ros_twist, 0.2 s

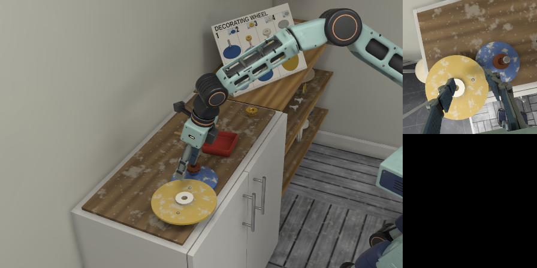R 509 500 151, 29 11 -95, 36 -93 0, 66. Camera -348 1213 1018, 61 -55 -56, -69 -72 -4

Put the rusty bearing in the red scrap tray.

twist: {linear: {x: 0.118, y: -0.155, z: 0.082}, angular: {x: 0.00, y: 0.00, z: -0.49}}
gripper: {position: 0.066}
